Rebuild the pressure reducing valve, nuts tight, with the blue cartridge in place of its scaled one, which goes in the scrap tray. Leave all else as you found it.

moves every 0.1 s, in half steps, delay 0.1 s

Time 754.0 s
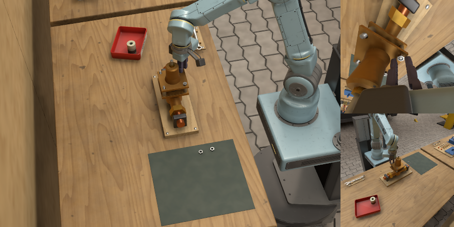C550 R494833572495600493557508582015e571750581

R494500516
R480500522e486508518
R472500522e478510522
R472502524
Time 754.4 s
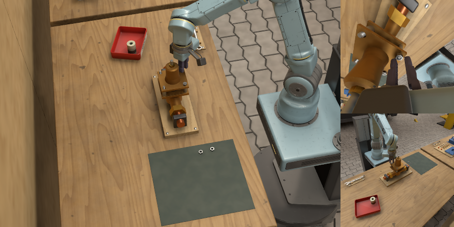C550 R492833574495600493556509582015e569751584

R478502514
R490502498
R506500484
R520500480
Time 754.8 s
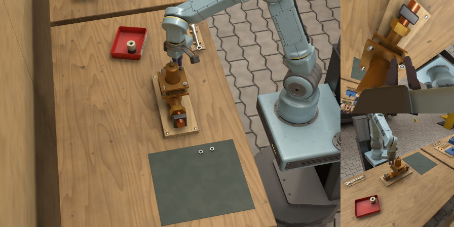C550 R488833576495600493557508582015e566752585

R530500476
R530500476
R522500486
R510500500
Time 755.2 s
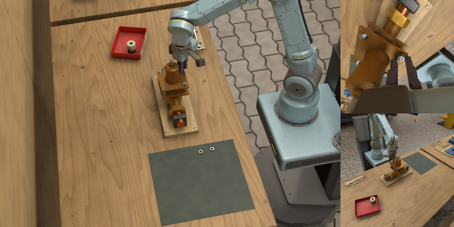C550 R494833572495600493557508582015e571750582

R492500516
R480500524
R472500524
R472500524
